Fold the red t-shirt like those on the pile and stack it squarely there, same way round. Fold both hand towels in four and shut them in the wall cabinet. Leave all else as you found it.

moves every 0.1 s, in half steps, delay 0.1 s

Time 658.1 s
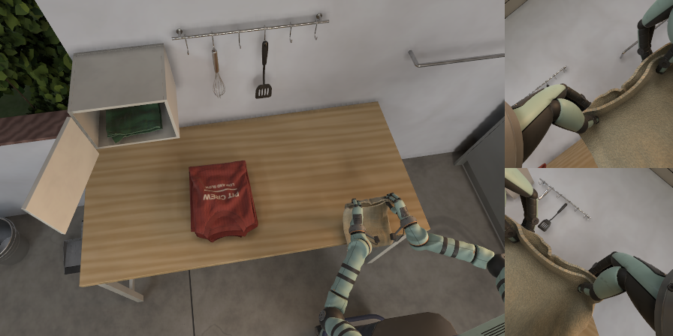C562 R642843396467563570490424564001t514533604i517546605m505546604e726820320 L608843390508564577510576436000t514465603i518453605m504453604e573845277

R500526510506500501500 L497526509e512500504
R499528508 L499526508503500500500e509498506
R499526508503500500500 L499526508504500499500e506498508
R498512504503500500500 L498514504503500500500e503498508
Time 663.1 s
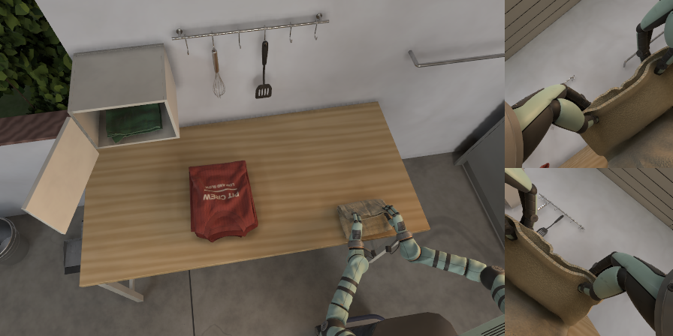C562 R645857389465547581493412547001t514533604i518547605m505546604e724832311 L611858381506548588507587452000t514465603i518453605m504453604e575850267

R504524478508500501500 L506522477511500502500
R505520482507500500500 L503520481508500501500m500511495
R505520482507500500500i498476487 L502520482506500501500
R502520482507500503500 L502520482506500501500
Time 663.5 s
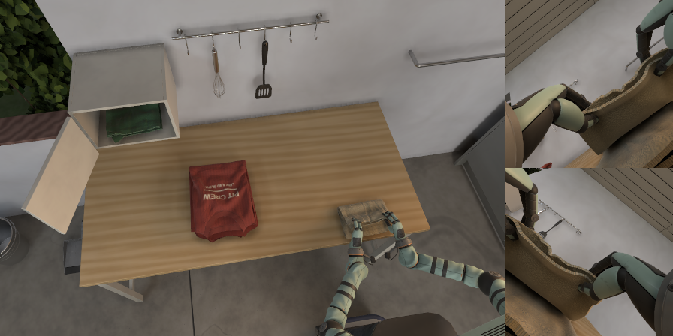C562 R646863383465540585493409541001t515534604i518547605m505547604e723836307 L612863376506540591506591459000t514465603i518453605m504453605e573850265

R502520482507500503500e488510494 L502520482507500500500m500511494
R502520482507500500500 L503520481507500500500
R503520483507500500500m499489494 L502520482507500503500
R503518483506500501500 L502520482507500503500t504469482
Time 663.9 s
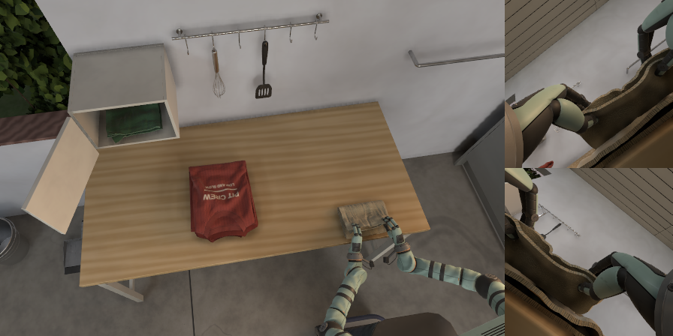C562 R646868380465535587494407536001t515534604i518547605m505547605e721839305 L613868373506536593506593464000t513465603i518453605m502454604e573851265

R502510489
Rt503534480 L502500496
R500498497 Li498524487
L499498498
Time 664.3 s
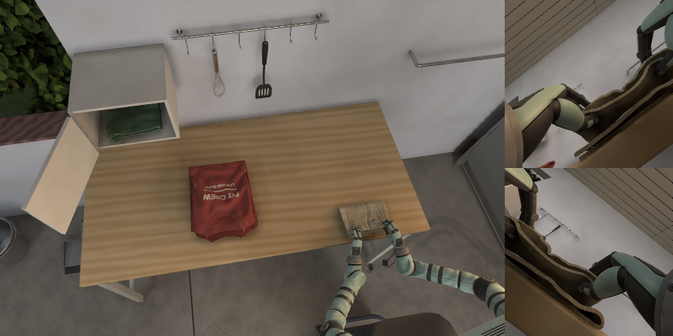C562 R647871378464534587495406534000t515534604i518547605m504546604e720840304 L613871371506533594505594466000t513465603i518453605m502454604e573851265

hold
R499500496497500500500 L498502494497500500500t504469481
R497506492494500499500 L499506491492500499500
R499508491492500499500 L499506491492500499500
R499506491492500499500 L497504492492500499500
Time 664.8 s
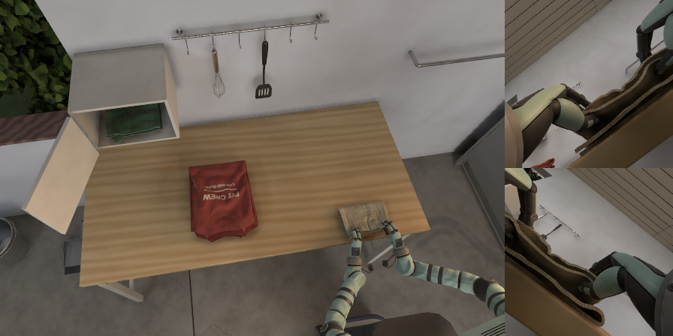C562 R646872377464537586494407537000t515534604i518547605m504546604e721840303 L613872370506537593506593463000t513465603i518453605m502454604e573851263

R498504494494500499500 L498506494492500499500
R499504496494500499500 L500504497
R500504497494500499500 L500504497497500500500
R500504497 L500504497494500499500
